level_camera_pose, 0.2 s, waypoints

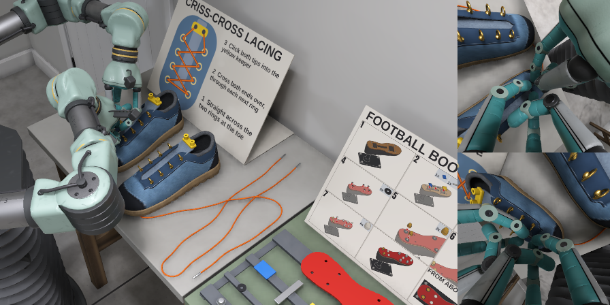R -272 890 982, 16 88 45, -55 46 -70, 7, tips 0 24 111, 6 1 144, -4 1 143. L -265 876 1002, -16 86 -49, -62 -47 -62, 21, tips 0 -28 100, 12 -6 147, -12 -7 146. Base. Camera 1000, 0 70 72, 100 0 0
R432723496516588545445546430007t500500500i500500500m500500500 L434719500484586451438453438021t500500500i500500500m500500500 B500500500

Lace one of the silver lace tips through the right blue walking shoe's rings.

R432722496516588545445546430014i484497491m516497490 L434721499483585450438452438020t500500501
